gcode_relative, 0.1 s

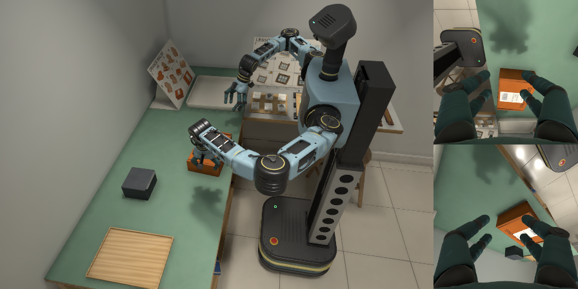R 431 -194 186, 31 23 -92, -72 69 -7, 50, tips 19 -33 131, 19 33 131, -19 33 131, -19 -33 131. L 474 221 187, -1 -24 -97, 100 -1 0, 50, tips 19 33 131, 19 -33 131, -19 -33 131, -19 34 131. Base. Camera 271 984 1027, 15 -71 -68, -98 -18 -3

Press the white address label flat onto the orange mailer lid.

T1 G91 G1 X0.5 Y0.1 Z0.3 A0.0 B0.0 C0.0 S50.9
T2 G91 G1 X0.4 Y0.2 Z-0.2 A0.0 B0.0 C0.0 S49.9
